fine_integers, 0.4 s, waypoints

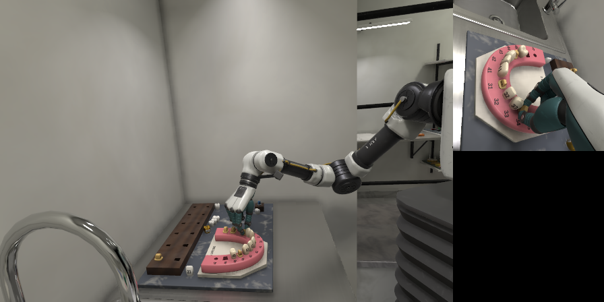R 485 -352 68, 0 0 -100, 81 58 0, 0, tips 16 36 125, 16 58 125, 7 45 63, -10 43 56, -22 42 50. Base. Camera 663 427 486, -18 -96 -19, -98 20 -9
48478,-35240,6777,-14397,-27908,-70,30,1571,3628,12453,1635,5769,12500,681,4548,6279,-993,4297,5580,-2168,4174,5044,0,0,0

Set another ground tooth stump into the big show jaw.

48457,-35234,6768,-14270,-27969,-62,344,1566,3314,12458,1611,6111,12501,678,4465,6320,-1006,4322,5569,-2126,4176,5035,-20,-33,-2
